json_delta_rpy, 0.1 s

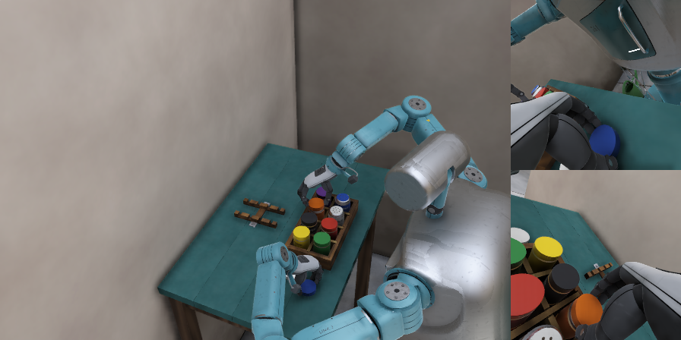R 508 -90 946, -2 2 -100, 86 51 -1, 44, tips 15 17 124, 21 77 126, 4 76 125. L 395 163 869, 0 -1 -100, 26 97 -1, 48, tips 15 -15 125, 21 -78 126, 4 -78 125. Base. Camera -55 914 2004, 49 -61 -62, -82 -57 -8

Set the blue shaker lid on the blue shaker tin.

{"right": {"position": {"x": -0.5, "y": -0.4, "z": -1.6}, "grip": 0.31, "thumb": {"thumb_x": -0.1, "thumb_y": -3.0, "thumb_z": 0.8}, "index": {"index_x": -1.0, "index_y": 2.0, "index_z": 0.3}, "middle": {"middle_x": -0.2, "middle_y": 1.6, "middle_z": 0.8}}, "left": {"position": {"x": -0.2, "y": -0.1, "z": -0.4}, "grip": 0.46, "thumb": {"thumb_x": 0.0, "thumb_y": 3.6, "thumb_z": -1.0}, "index": {"index_x": 0.0, "index_y": -2.5, "index_z": 0.0}, "middle": {"middle_x": 0.0, "middle_y": 1.7, "middle_z": 0.0}}}
